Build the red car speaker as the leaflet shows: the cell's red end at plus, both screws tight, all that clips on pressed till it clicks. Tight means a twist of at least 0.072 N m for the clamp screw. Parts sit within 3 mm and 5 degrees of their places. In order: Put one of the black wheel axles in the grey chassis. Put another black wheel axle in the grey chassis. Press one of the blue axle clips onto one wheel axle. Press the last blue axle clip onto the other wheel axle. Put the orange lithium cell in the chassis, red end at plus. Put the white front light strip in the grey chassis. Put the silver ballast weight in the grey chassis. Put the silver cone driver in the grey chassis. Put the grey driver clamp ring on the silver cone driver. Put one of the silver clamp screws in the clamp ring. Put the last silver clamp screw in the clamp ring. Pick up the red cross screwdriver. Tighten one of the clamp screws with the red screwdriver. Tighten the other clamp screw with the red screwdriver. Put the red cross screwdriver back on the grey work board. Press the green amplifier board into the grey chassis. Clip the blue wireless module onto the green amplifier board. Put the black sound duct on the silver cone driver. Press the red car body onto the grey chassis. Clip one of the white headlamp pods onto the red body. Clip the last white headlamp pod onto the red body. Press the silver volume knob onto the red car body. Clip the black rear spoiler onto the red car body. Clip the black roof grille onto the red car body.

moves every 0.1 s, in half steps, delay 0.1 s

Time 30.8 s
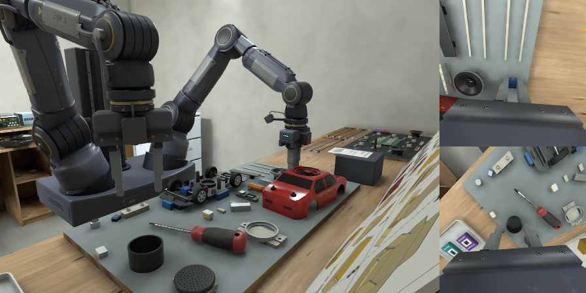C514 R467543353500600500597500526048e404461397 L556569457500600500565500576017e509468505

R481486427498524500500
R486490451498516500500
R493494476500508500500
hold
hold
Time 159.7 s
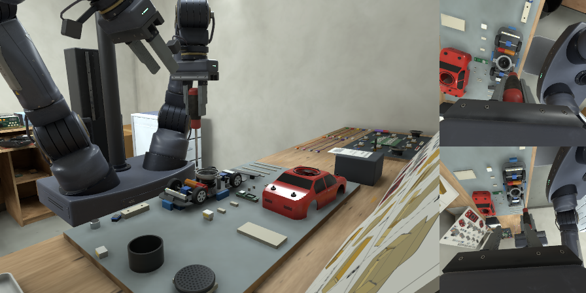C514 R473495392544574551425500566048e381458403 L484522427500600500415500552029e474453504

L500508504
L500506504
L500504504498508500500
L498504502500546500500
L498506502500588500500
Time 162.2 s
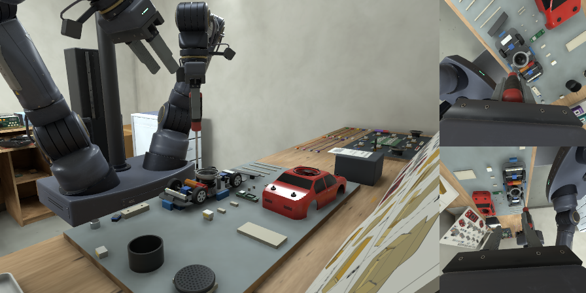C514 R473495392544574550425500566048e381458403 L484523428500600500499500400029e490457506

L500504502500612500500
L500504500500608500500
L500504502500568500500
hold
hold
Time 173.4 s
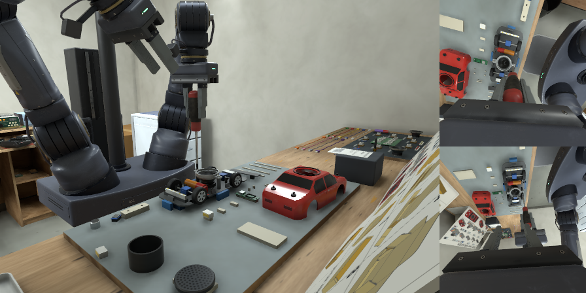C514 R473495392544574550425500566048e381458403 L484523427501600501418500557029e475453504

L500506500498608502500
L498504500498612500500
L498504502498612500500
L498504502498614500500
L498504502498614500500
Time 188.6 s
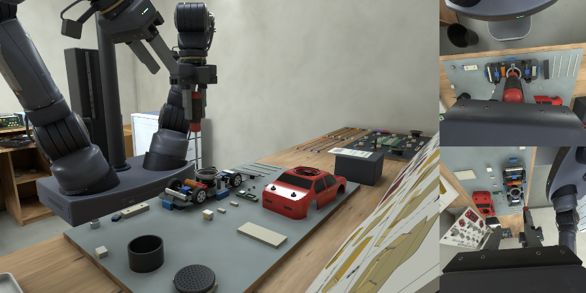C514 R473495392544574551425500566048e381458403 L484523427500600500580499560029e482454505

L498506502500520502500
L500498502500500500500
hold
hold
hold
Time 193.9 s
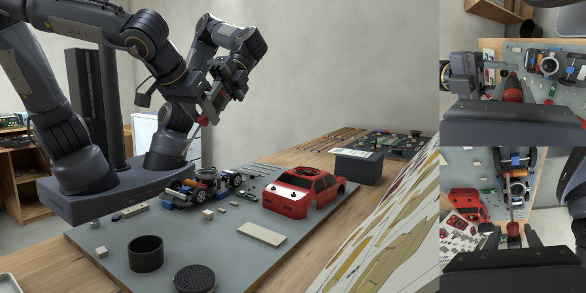C514 R492523414544574551425499566050e391461396 L493518415453570447546571553029e491457516

hold
hold
R498500502500500498464
hold
R500498500500500500500
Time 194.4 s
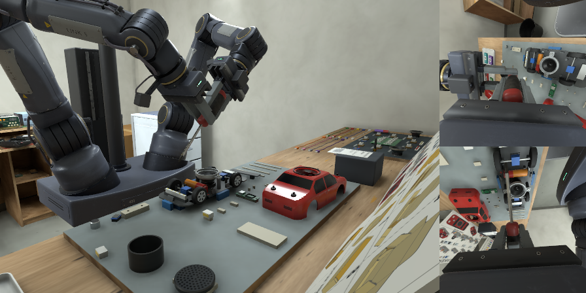C514 R492523414544574550425500566026e391461396 L493519415453571447547571553029e491457516

hold
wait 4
L496498502500500500523
hold
hold
hold
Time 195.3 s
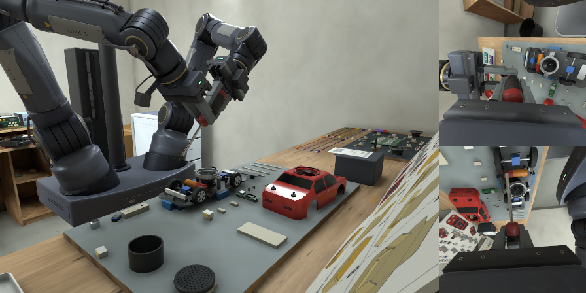C514 R492523414544574551425500566026e391461396 L493518415453570447546571553029e491457516

R498500502
hold
R498498502 L504492508
L513476519
L526456533
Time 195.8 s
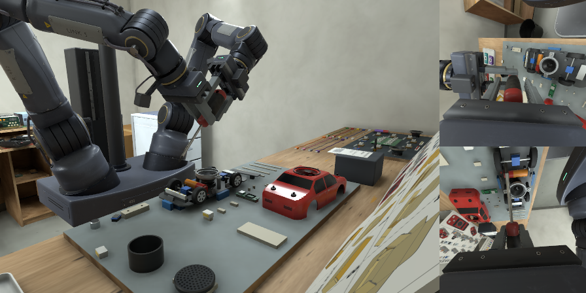C514 R492523414544574550425499566026e391461396 L493517416453570447546571553052e491457517

L538440546
R500504492500506506500 L549436556
R499514472501516518500 L553446562
R498526448499530532500 L559476571512502489500
R497538426496546544500 L564518579535502470500
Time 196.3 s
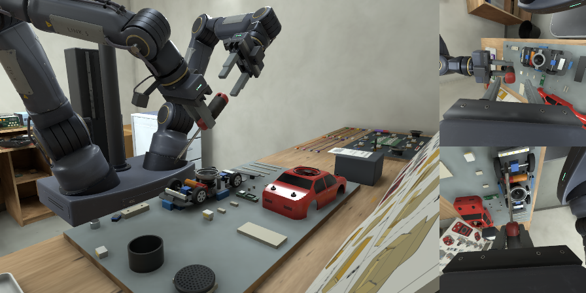C514 R492526409541578547431492572026e392461396 L506503429454571447547570553052e488456524

R496546408492558552500 L570546585550500458500
R497548400490564552500 L572558587550500456500
R501546400486568549500 L570558587546500460500
R501548398482574547500 L568556587544500462500
R500544408480574541500 L557546569539500468500
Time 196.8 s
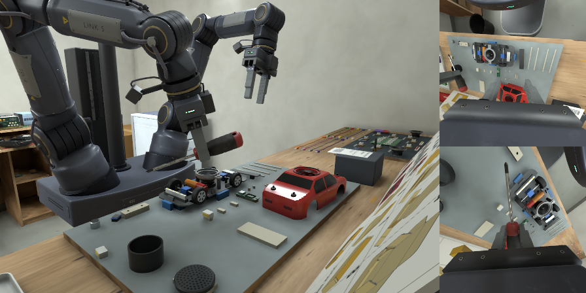C514 R492538384520595523488479597026e405464394 L525516452484597482564524573052e486456524

R500540418476574535500 L542534552529500475500
R499534436477560527500 L523520531517500483500
R498532454483542517500 L509508516
R498540466490524508500
R499548474
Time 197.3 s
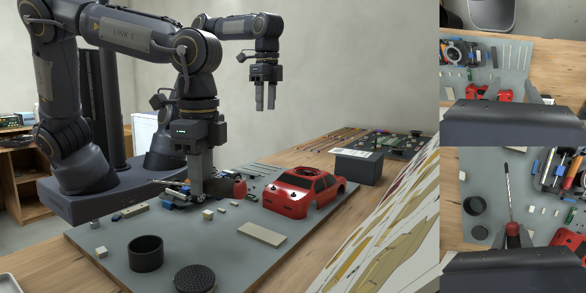C514 R491549366501600501544499590026e420468394 L534522461500600499566500575052e486456524

R497556482
R496562492
R496560498
R498550502
R498532502
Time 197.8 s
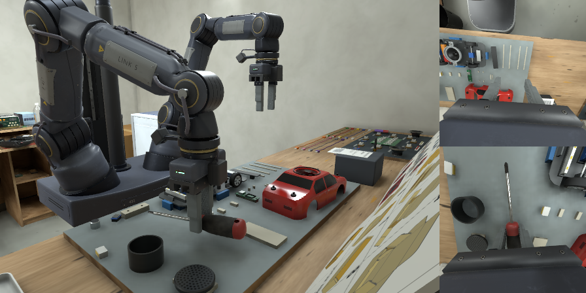C514 R491565363500600500545500589026e425473391 L534522461500600499566500575052e486456524

R500512502
hold
hold
R498498500
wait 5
R498498500
hold
hold
hold
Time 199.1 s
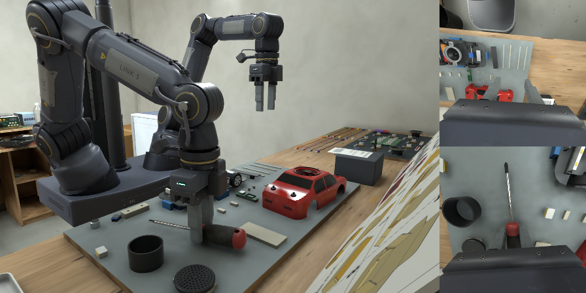C514 R491568363500600500545500589026e426474390 L534522461500600499566500575052e486456524

R498502502
R500506502
R500508500
R498504500
hold
hold
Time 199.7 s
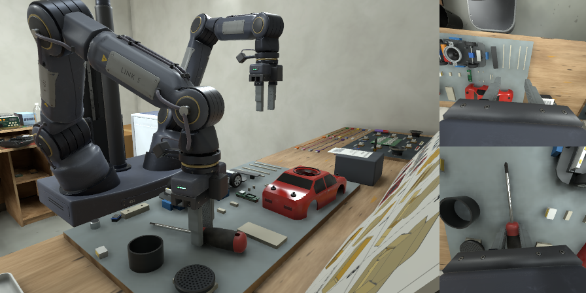C514 R491569363500600500545500589026e427474390 L534522461500600499566500575052e486456524

hold
R500498502500500500517
hold
hold
R498498500
hold
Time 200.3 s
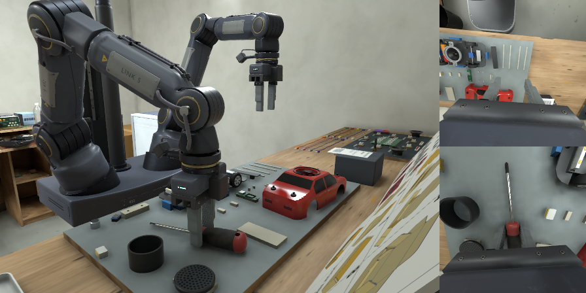C514 R491569363500600500545500589039e427474390 L534522461500600499566500575052e486456524

hold
R498486500 L494506490500510500466
R498464500 L485518471500528500500
R494446502 L475530443500552500500
R484434507 L468544417500574500500
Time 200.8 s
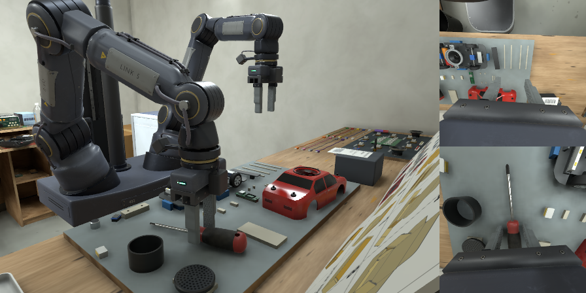C514 R491566363500600500545500589043e426473390 L532524458500600499573500569051e487456522

R463440516500496500500 L463554400500588498500
R435462527500488500500 L459556398500590498500
R412478538500482500474 L455558396500594500500
R400488545500480502500 L455556398500594500500
R394494547500480502500 L460552406498594500500
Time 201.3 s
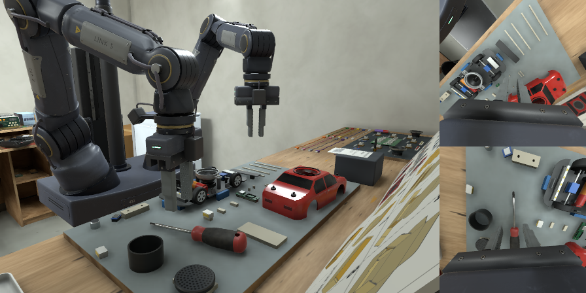C514 R478554368501600500538500593043e411464396 L522539433500600501600500497018e497461504

R388496545500482500500 L466544421498594500500
R390498543500482500500 L475546441498572500500
R396498545500480502500 L478562455498536500500
R418512538500484502500 L485566471
R449532524502492502500 L495552488
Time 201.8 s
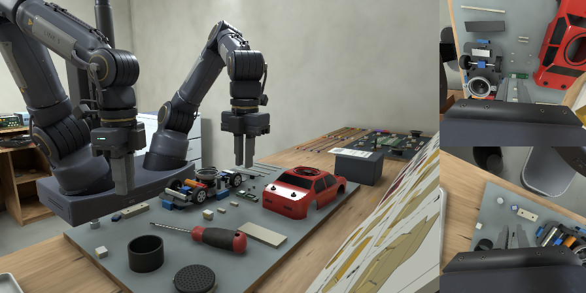C514 R450553381501600499521500598017e386456407 L513553413499600500575501434018e504469487

R475540513 L500534498
R488540505 L502516502
R496526502
R500512500 L500498504
R500502502
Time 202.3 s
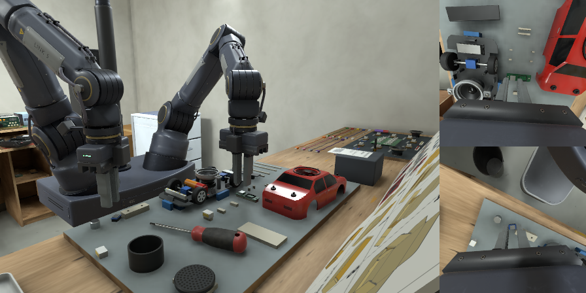C514 R443562384500600500517500599017e385456407 L513562411500600500575500434018e505472483

L500500502
hold
hold
hold
L502512502
L504526504
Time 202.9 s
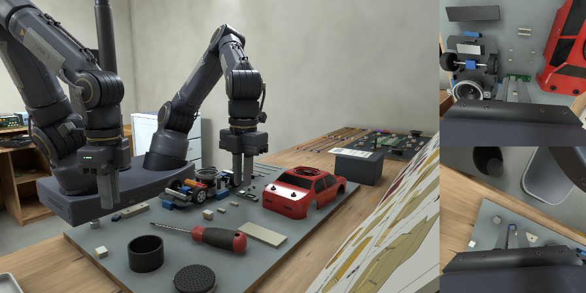C514 R443562384500600500517500599017e385456407 L513562411500600500575500434018e505472483

L504528504
L500520502500502500500
L498510502
hold
L498500502500500498482
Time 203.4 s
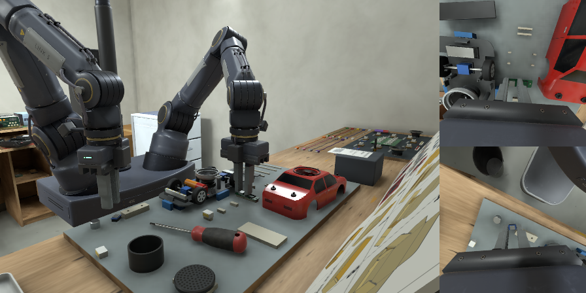C514 R443562384500600500517500599017e385456407 L514567412500600500575500434018e506474482

hold
L498500502500500500500
hold
hold
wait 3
L500478502
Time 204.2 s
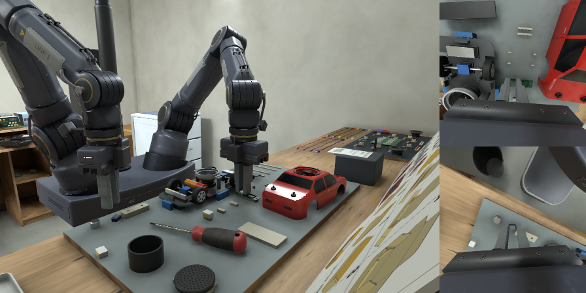C514 R443562384500600500517500599017e385456407 L514567412501600500575499434012e506474482

L498450504
L494426506
R498498502 L487416515
L466430534
L444454555
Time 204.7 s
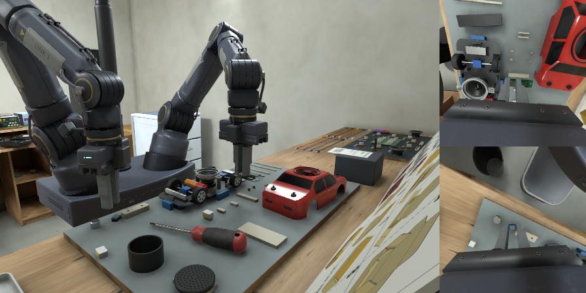C514 R443562384500600500517500599017e385456407 L513554413500600500575500434012e503469487

L435474569
L435484575500500500500
L449508560
L468532538
L483542519
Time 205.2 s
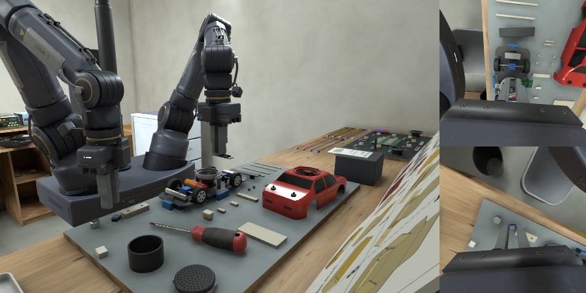C514 R443562384500600500517500599017e385456407 L498548429501600499575499434012e495460503

L492536506
L498520502
hold
hold
hold
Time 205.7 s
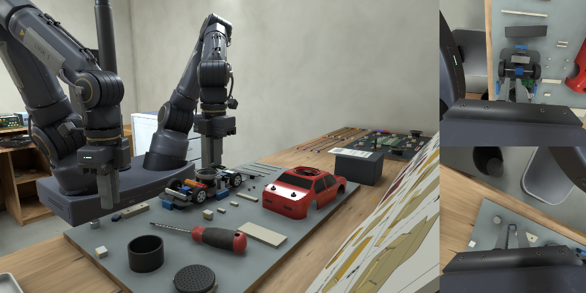C514 R443562384500600500517500599017e385456407 L496555432500600500575500434012e496461502

hold
L500500502
L502504504498502500500
L502508506
L500510504
L498510502
L498510500
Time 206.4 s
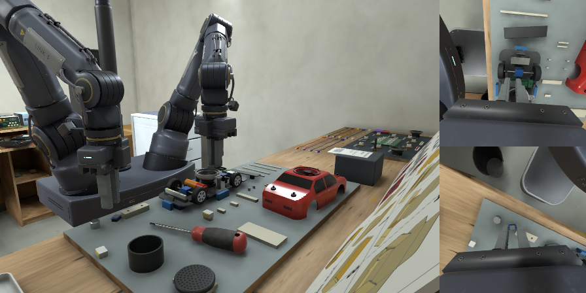C514 R443562384500600500517500599017e385456407 L496557432500600499574499433012e496461502

L498510500
L498512500
L500512502
L500510502
L500508502
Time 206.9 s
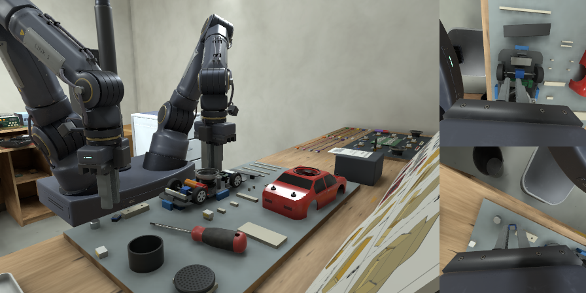C514 R443562384500600500517500599017e385456407 L496560432500600499574499433012e497461500

L500508502
L500510502
L500508502
hold
hold
L500506502
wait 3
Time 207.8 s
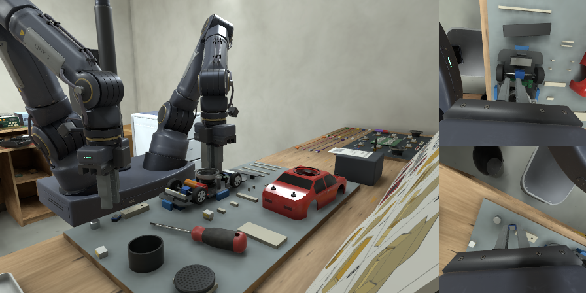C514 R443562384500600500517500599017e385456407 L496561432500600499574499433012e497462500

L500504502500500500515
L500504502500500500505
hold
hold
hold
hold
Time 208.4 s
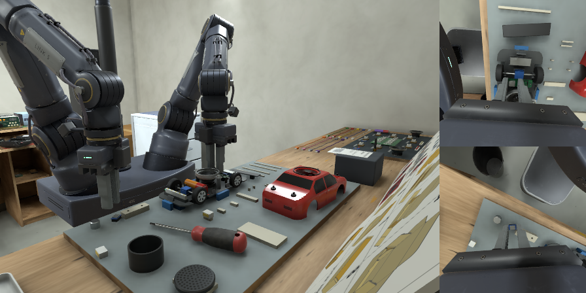C514 R443562384500600500517500599017e385456407 L496561432500600499574499433017e497462500

R500500500 L500500500
R500510498 L500482502
R498518498 L502456500
R498516500 L512434499
R498512500 L530430501
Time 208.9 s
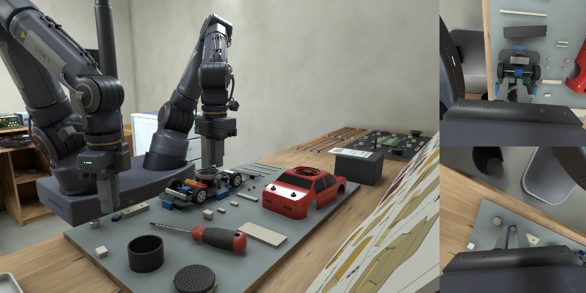C514 R443565383500600501517499599017e386457406 L497554432500600499574499433017e496461502

R500508500 L562452499500502500500
L594476498500504500540
L614490499500504500540
L620494498500504500540
L622494498500504500540
